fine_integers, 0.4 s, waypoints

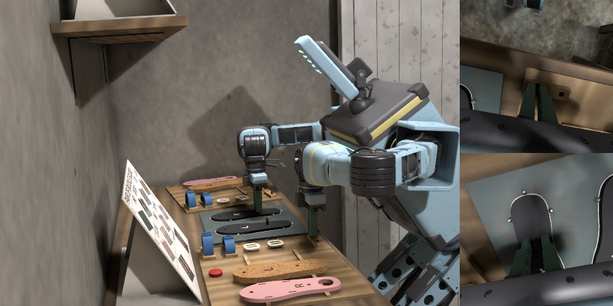R 468 -94 36, 0 0 -100, 0 100 0, 18. L 368 182 35, 0 0 -100, 0 100 0, 6. Base. Camera 793 1574 559, -14 -97 -19, -99 16 -6
46757,-9433,3611,-58,31398,-42,1823,36770,18176,3471,9,31392,-20,604,0,0,0

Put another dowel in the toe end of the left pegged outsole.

46753,-9440,5195,-72,31398,-26,1823,37499,17732,5502,3,31405,-2,0,-11,-2,0
